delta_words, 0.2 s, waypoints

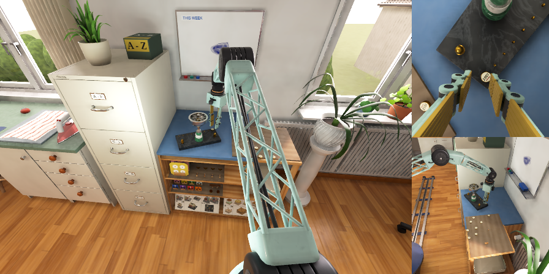R 64 727 1086, -5 100 -5, -74 0 67, 37. Base. Camera 817, 0 62 79, 100 0 0

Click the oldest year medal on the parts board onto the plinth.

R right 14 up 23 near 9 tipaway 0 B500499500
